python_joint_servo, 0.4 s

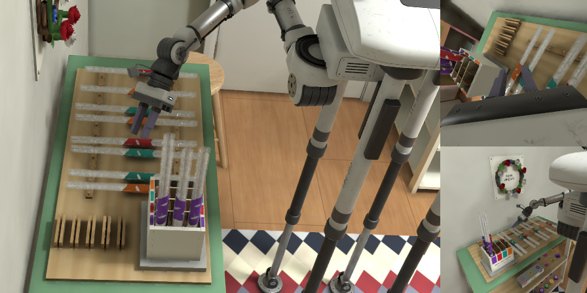R joints 82 105 -100 130 -61 31 -4, 660 24 172, 33 63 -70, 63 -70 -33, 31. Torso joints 641. Base. Camera 688 1304 1366, -13 -71 -69, -99 6 13
arm.servo_j([1.437, 1.834, -1.737, 2.276, -1.065, 0.538, -0.076])
arm.gripper.move(0.031)
torso.move(0.641)
base.move(0.000, 0.000, 0.000)

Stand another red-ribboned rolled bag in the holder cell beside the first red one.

arm.servo_j([1.336, 1.937, -1.792, 2.208, -1.243, 0.674, 0.314])
torso.move(0.642)
